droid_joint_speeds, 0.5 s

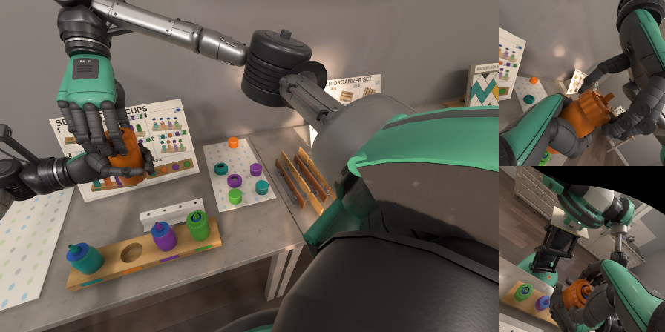R joints 96 27 -79 66 129 -113 -100, 454 -107 388, -1 5 -100, -87 49 3, 53, tips 15 13 124, 21 80 126, 4 82 125, -12 79 122, -27 82 111. L joints 58 11 -55 60 132 -76 4, 428 -119 332, -86 -50 -8, -51 86 3, 12, tips 15 -27 122, 22 -59 124, 5 -48 122, -12 -54 120, -27 -67 108. Torso joints 388. Base. Head -44 42. Camera 67 -58 612, 52 -52 -68, -70 -72 1

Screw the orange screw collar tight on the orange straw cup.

[-0.03, 0.17, 0.01, 0.20, 0.03, 0.26, 0.32, 0.64, 0.000, 0.014, -0.001, -0.001, -0.010, -0.001, 0.000, -0.007, 0.000, 0.000, -0.006, 0.000, 0.000, -0.008, 0.000, -0.04, 0.04, 0.00, 0.09, -0.03, 0.10, 0.02, 1.00, 0.000, 0.000, 0.000, 0.000, 0.000, 0.000, 0.000, 0.000, 0.000, 0.000, 0.000, 0.000, 0.000, 0.000, 0.000, 0.008, 0.000, 0.000, 0.000, 0.00, 0.00]
